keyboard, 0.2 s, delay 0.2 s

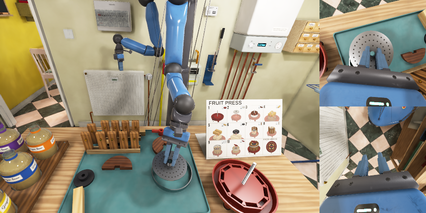R -305 401 1217, 0 100 0, 41 0 -91, 30. L 61 476 374, -19 86 -46, -93 -1 37, 20. Base. Camera 617, 2 53 85, 100 -5 0

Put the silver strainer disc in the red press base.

L> d51 r21 w11 q10 x20
